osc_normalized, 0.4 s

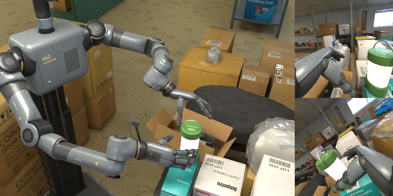R 756 36 1280, 8 95 -32, 100 -8 1, 94, tips 17 -9 123, 29 102 125, 6 102 125, -18 102 121. L 709 173 1286, 60 -25 -76, -66 -69 -30, 96, tips 17 13 122, 29 -106 123, 6 -107 125, -18 -107 121. Camera 1165 -585 2030, -54 59 -60, 73 68 1

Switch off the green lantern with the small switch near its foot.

[0.036, 0.218, -0.070, -0.084, 0.015, 0.004, -0.62, 0.001, 0.049, 0.006, -0.005, -0.056, -0.001, 0.000, -0.044, 0.000, 0.004, -0.045, 0.000, 0.028, -0.018, -0.044, 0.018, 0.048, 0.055, -1.00, 0.000, 0.000, 0.000, 0.000, 0.000, 0.000, 0.000, 0.000, 0.000, 0.000, 0.000, 0.000]
